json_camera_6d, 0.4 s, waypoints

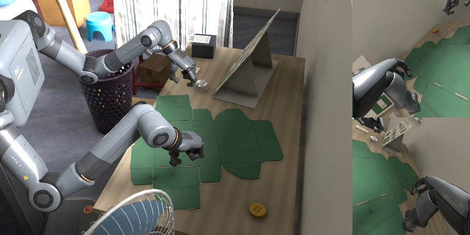R 35 124 1072, 5 74 67, 84 -39 37, 27, tips 17 15 109, 26 73 109, 6 44 75, -13 40 67. L 30 -131 1372, 6 79 61, -88 -25 40, 26, tips 17 -15 110, 26 -73 109, 6 -44 75, -13 -40 67. Base. Camera 926, -2 -76 -64
{"right": {"position": [0.035, 0.124, 1.072], "rotation": [-0.538, -0.547, 0.641, 0.841, -0.394, 0.370], "gripper": 0.027, "thumb": [0.017, 0.015, 0.109], "index": [0.026, 0.073, 0.109], "middle": [0.006, 0.044, 0.075], "ring": [-0.013, 0.040, 0.067]}, "left": {"position": [0.030, -0.131, 1.372], "rotation": [-0.465, 0.565, -0.682, -0.883, -0.248, 0.398], "gripper": 0.026, "thumb": [0.017, -0.015, 0.110], "index": [0.026, -0.073, 0.109], "middle": [0.006, -0.044, 0.075], "ring": [-0.013, -0.040, 0.067]}, "base": [0.000, 0.000, 0.000]}

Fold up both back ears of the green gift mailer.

{"right": {"position": [0.114, 0.131, 1.098], "rotation": [-0.755, -0.417, 0.506, 0.652, -0.561, 0.510], "gripper": 0.023, "thumb": [0.017, 0.017, 0.107], "index": [0.026, 0.072, 0.109], "middle": [0.006, 0.044, 0.076], "ring": [-0.013, 0.040, 0.066]}, "left": {"position": [0.101, -0.124, 1.400], "rotation": [-0.703, 0.466, -0.537, -0.706, -0.368, 0.605], "gripper": 0.020, "thumb": [0.018, -0.022, 0.107], "index": [0.026, -0.069, 0.108], "middle": [0.006, -0.044, 0.074], "ring": [-0.013, -0.040, 0.066]}, "base": [0.000, 0.000, 0.000]}
